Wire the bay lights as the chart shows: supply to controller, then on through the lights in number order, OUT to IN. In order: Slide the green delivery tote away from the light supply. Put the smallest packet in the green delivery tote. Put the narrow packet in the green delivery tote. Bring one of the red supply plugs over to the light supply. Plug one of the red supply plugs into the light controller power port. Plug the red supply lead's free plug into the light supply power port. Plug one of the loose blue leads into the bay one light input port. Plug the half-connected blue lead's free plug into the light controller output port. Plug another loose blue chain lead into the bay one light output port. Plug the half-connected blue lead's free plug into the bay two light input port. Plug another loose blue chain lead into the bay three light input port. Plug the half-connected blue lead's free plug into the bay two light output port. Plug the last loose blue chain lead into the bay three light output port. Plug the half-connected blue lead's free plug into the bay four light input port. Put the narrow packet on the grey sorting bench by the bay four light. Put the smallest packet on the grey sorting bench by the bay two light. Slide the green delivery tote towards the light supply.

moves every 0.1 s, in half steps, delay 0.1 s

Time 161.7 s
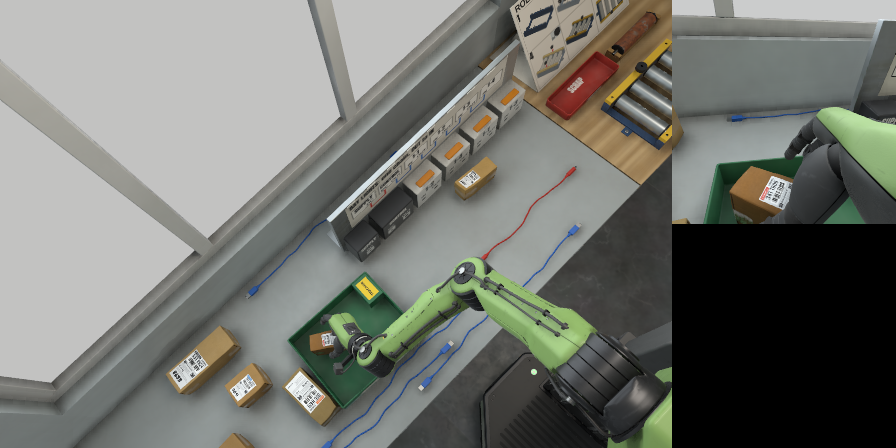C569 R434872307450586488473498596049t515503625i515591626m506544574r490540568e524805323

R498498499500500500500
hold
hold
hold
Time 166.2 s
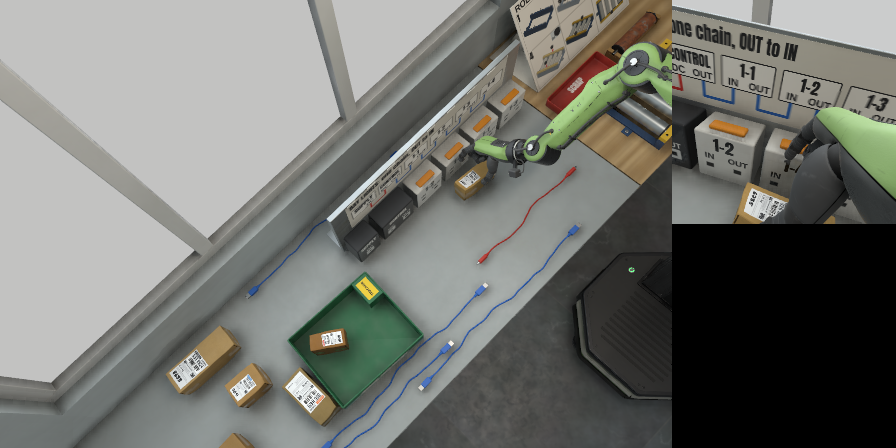C569 R535872419463591482436489576049t515503625i515591626m506544574r490540566e617781429

hold
hold
hold
hold
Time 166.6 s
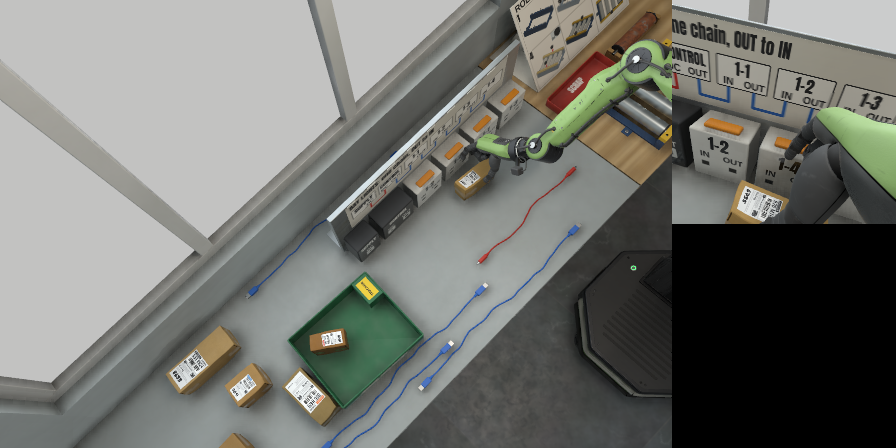C569 R535872419463591482436489576049t515503625i515591626m506544574r490540566e618781429

hold
R504516505494502499500
R505534508487502499500
R507548509482502499500
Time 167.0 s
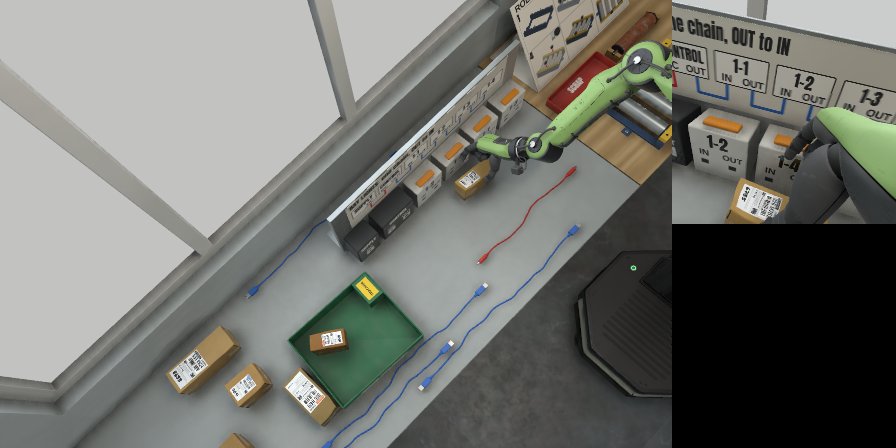C569 R536875420463590478437493577049t515503625i515591626m506544574r490540566e620784429

R507550509482502499500
R506544506488502500500
R504532505496502500500
R503524502
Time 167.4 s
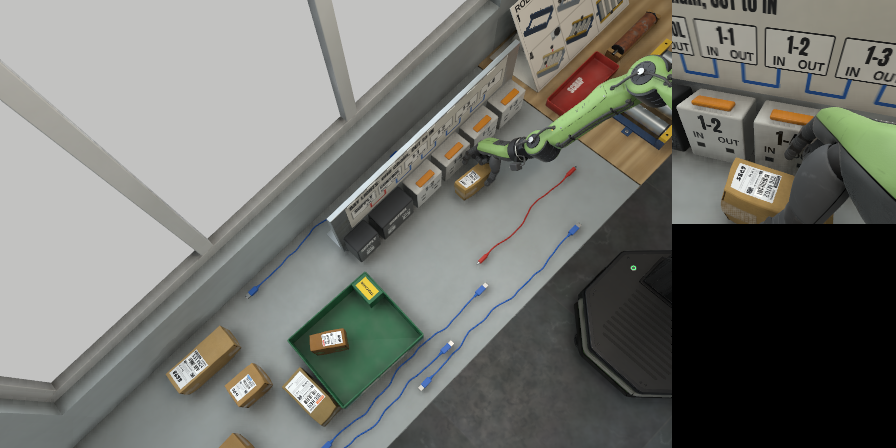C569 R537884421463588471438500578049t515503625i515591626m506544574r490540566e624793425

R502520501
R502512501500500500500
hold
hold
